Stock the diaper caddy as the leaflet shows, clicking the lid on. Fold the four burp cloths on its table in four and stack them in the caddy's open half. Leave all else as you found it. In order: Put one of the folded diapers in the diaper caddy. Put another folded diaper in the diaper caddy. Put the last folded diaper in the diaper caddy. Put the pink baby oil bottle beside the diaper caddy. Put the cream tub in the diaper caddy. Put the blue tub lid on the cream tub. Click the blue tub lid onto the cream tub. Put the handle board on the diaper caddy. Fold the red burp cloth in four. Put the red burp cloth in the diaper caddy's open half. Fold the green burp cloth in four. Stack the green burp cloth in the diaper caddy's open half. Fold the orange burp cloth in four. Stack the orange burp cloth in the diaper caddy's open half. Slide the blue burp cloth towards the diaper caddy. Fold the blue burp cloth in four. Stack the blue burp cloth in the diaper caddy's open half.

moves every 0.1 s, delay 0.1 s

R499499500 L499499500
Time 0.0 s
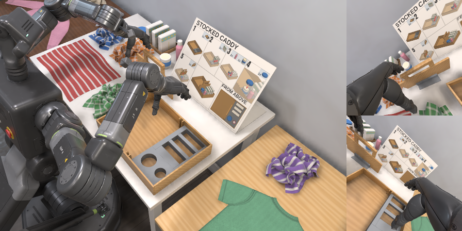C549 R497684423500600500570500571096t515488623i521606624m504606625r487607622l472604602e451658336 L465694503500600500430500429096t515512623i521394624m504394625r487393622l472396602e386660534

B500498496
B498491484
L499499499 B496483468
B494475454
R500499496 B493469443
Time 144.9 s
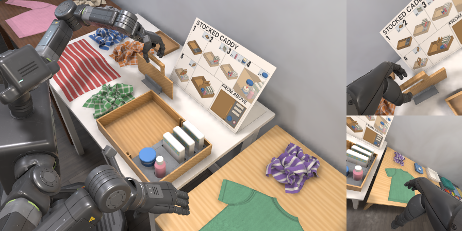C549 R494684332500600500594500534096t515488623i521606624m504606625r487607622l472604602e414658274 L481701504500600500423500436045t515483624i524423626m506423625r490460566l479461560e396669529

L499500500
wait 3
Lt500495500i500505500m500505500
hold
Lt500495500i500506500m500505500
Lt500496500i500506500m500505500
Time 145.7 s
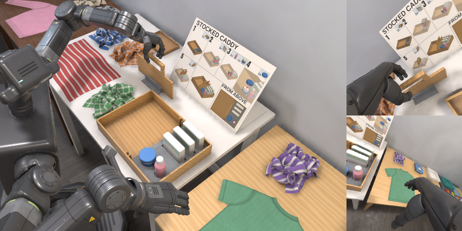C549 R494684332500600500594500534096t515488623i521606624m504606625r487607622l472604602e414658274 L481701504500600500423500436038t515480624i524427626m506427625r490460566l479461560e396669529

Lt500496500i500506500m500505500
Lt500496500i500506500m500505500
Lt500496500i500506500m500505500
Lt500495500i500506500m500505500
Lt500495500i500506500m500505500
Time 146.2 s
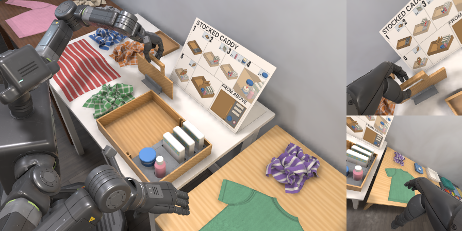C549 R494684332500600500594500534096t515488623i521606624m504606625r487607622l472604602e414658274 L481701504500600500423500436026t515475624i524434626m506433625r490460566l479461560e396669529

Lt500495500i500506500m500505500
Lt500495500i500506500m500505500
Lt500495500i500506500m500505500
Lt500500499i499501499m500505500
Lt500500499m500505500
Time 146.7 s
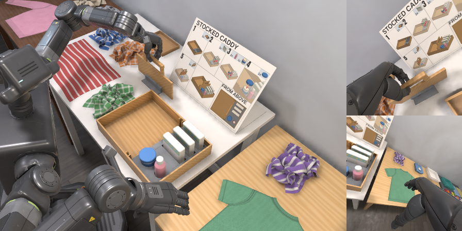C549 R494684332500600500594500534096t515488623i521606624m504606625r487607622l472604602e414658274 L481701504500600500423500436012t515469625i525443626m506442625r490460566l479461560e396669529

Lt500491498i499506498m500502499r500500499
Lt502477493i498512496m499506496r500500497l500500498
Lt503467487i497516494m499511493l500500497
Lt504467486i496518493m499514493r500500497l501500497
Lr500500497l501500497
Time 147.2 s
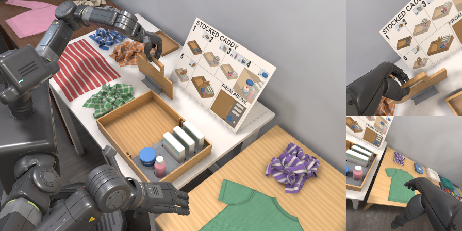C549 R494684332500600500594500534096t515488623i521606624m504606625r487607622l472604602e414658274 L481701504500600500423500436009t515467624i524444626m506443625r490460564l479461558e396669529

Lr500500497
Lr500500497l500500498
Lm498513492r500500497l500500498
hold
Li494517492r500499497l500499498
hold
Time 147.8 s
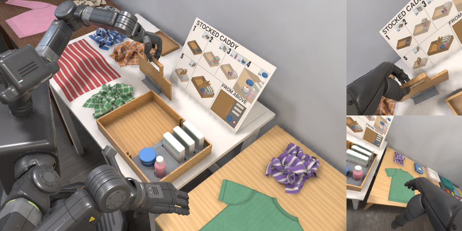C549 R494684332500600500594500534096t515488623i521606624m504606625r487607622l472604602e414658274 L481701504500600500423500436008t515467625i525445626m507444625r490460559l479461554e396669529

L499498501
L499496501500499500500t506468486i500518492m499513493r499499499l500499499
L499494501
L500491500500499500500
L500489500500499500500r500499499l500499499
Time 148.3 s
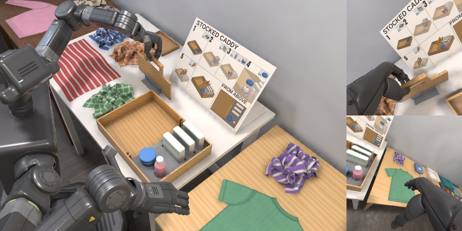C549 R494684332500600500594500534096t515488623i521606624m504606625r487607622l472604602e414658274 L481700504500600499424499435008t515468625i527446626m507444625r490459557l478459552e396669529

L500486500
L499484500
L499483500t509467486i491515493r500499499
L499484500
L499485500e500492497
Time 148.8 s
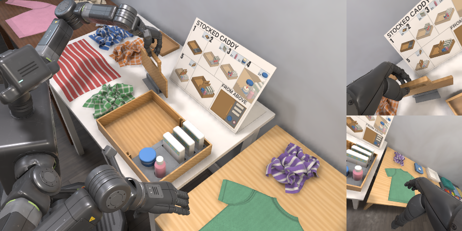C549 R494684332500600500594500534096t515488623i521606624m504606625r487607622l472604602e414658274 L481694504500600499424499435007t513468625i528448625m507443625r490458556l478458551e397666528

L499488500t509467485i492517491e500492497
L499491501501499500500
L499493501
L499496500500500500500t510467485i490517491
L499498500
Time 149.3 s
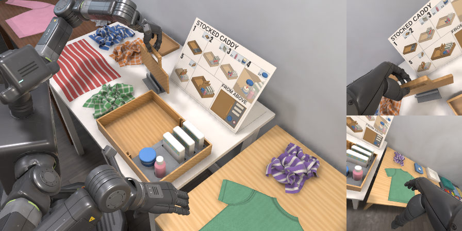C549 R494684332500600500594500534096t515488623i521606624m504606625r487607622l472604602e414658274 L481689504500600500425500434007t514468625i529448625m507443625r490457556l478458551e397663527

hold
hold
hold
L498496498t510467485i492520490
L497492495
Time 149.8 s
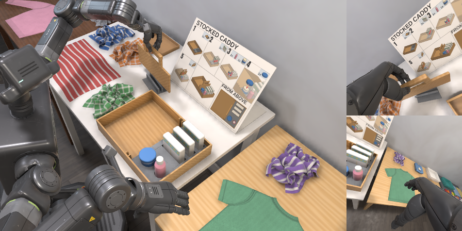C549 R494684332500600500594500534096t515488623i521606624m504606625r487607622l472604602e414658274 L481689504500600500425500434008t515468625i527446625m507443625r490457556l478458551e397663527

L495486490
L493482486m499511494
L492479482
L491478480500502500500t506467485i495521490m499509495
L492481479500505500500
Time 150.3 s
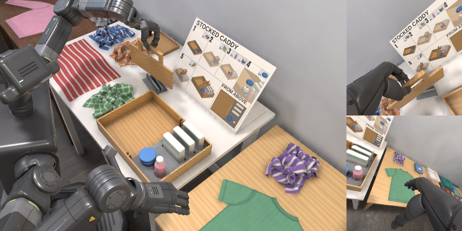C549 R494684332500600500594500534096t515488623i521606624m504606625r487607622l472604602e414658274 L479682498500600500425500434008t518468625i524445626m506446624r490457556l478458551e398660525

L494485478500507500500
L496490478500509500500t505467485i493522489
L497493478500512500500e501495497
L498496478500513500500e500497499
L498498478500514500500e502499499
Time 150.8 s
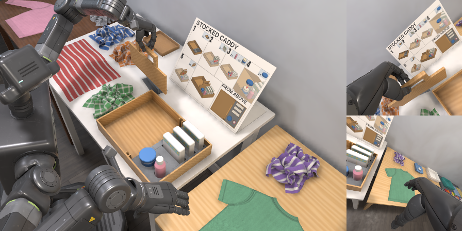C549 R494684332500600500594500534096t515488623i521606624m504606625r487607622l472604602e414658274 L476676488500600500418500443008t518468625i526445626m506445624r490457555l478458551e400656522

L498498478499514500500e503500499
L498498479499514500500
L498498479500513500500t505467485m500509496
L498498478500513500500
L498498478500514500500
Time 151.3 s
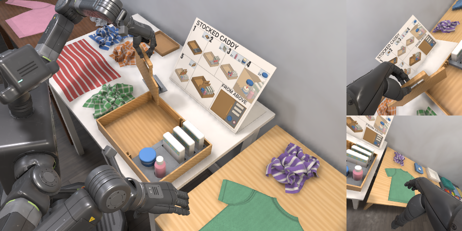C549 R494684332500600500594500534096t515488623i521606624m504606625r487607622l472604602e414658274 L476675476500600500406500467008t518468625i525445626m506445624r490457555l478458551e402656521

L498498478499514500500
L498498478499514500500
L498498479500513499500
L498497478500513499500
L499498478500514500500e507498495
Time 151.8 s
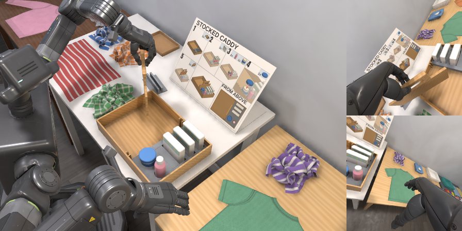C549 R494684332500600500594500534096t515488623i521606624m504606625r487607622l472604602e414658274 L475675464500600500400500491008t517468625i525445626m507445625r490457555l478458551e405656520

L500498478499514500500e508498494
L501498478499514500500t504467486i493523489m499508496
L502498478500513500500
L504499478500513500500
L505499478500514500500
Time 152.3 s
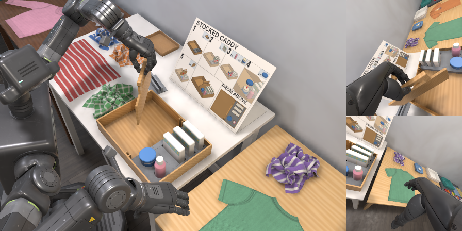C549 R494684332500600500594500534096t515488623i521606624m504606625r487607622l472604602e414658274 L476674452500600500401500515008t516468625i525445626m507444625r490457555l478458551e410656517

L505499477499514500500
L506499477499514500500
L506499477499513500500
L506499477500513500500e515501488
L505499478500514500500e514499487
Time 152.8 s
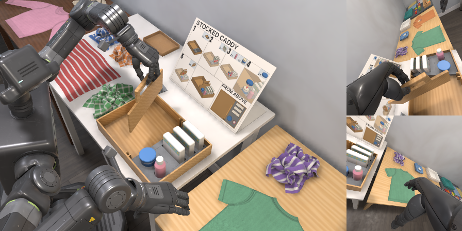C549 R494684332500600500594500534096t515488623i521606624m504606625r487607622l472604602e414658274 L480674440500600500408500538008t516468625i524445626m507444625r490457555l478458551e419657511

L506499478500514500500
L506499477499514500500
L506500478499513500500
L506501479500512500500
L505504482500510500500
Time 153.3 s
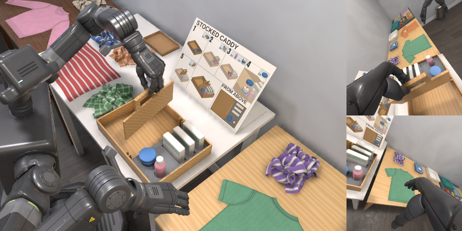C549 R494684332500600500594500534096t515488623i521606624m504606625r487607622l472604602e414658274 L483675428499600500420500559008t515468625i524445626m507444625r490457555l478458551e427658504

L504507484500508500500
L504511489
L504514492500502500500
L503515495
L502513496
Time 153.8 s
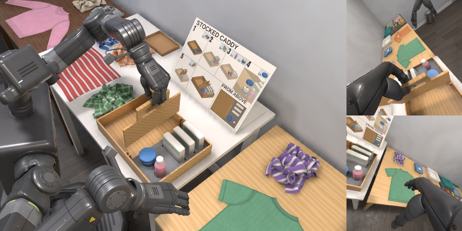C549 R494684332500600500594500534096t515488623i521606624m504606625r487607622l472604602e414658274 L486680420499600500427499568008t515468625i524445626m507444625r490457555l478458551e432661500

L501509498
L500505498
L499502500
L499500500t507467485i494523488
L499499501e499497499
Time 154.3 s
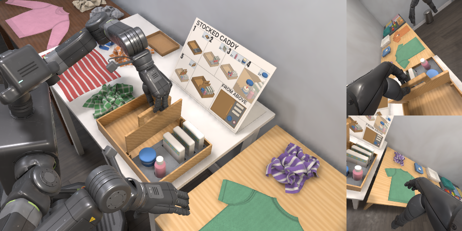C549 R494684332500600500594500534096t515488623i521606624m504606625r487607622l472604602e414658274 L487685419499600500427499569008t515468625i524445626m507444625r490457555l478458551e434664499

Le499498500
hold
hold
hold
L498498501499501500500
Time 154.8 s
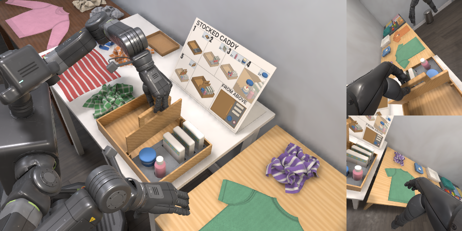C549 R494684332500600500594500534096t515488623i521606624m504606625r487607622l472604602e414658274 L487685419499600500427499569008t516468625i524445626m507444625r490457555l478458551e433663500

L498499501499502499500
L498500502499502499500
L498500502499502499500
L498499501499503499500
L497499501499503499500
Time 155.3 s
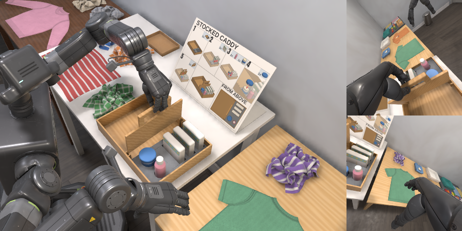C549 R494684332500600500594500534096t515488623i521606624m504606625r487607622l472604602e414658274 L487685419500600498429501571008t516468625i524445626m507444625r490457555l478458551e433664501

L497500501499502499500
L498500501499502499500
L498499501
L498498501499501500500
hold
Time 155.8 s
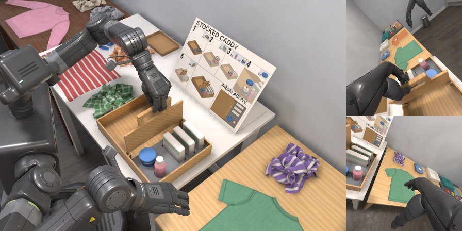C549 R494684332500600500594500534096t515488623i521606624m504606625r487607622l472604602e414658274 L487686419501600497432503573008t516468625i524445626m507444625r490457555l478458551e433666502

L499499501
hold
hold
hold
hold
hold
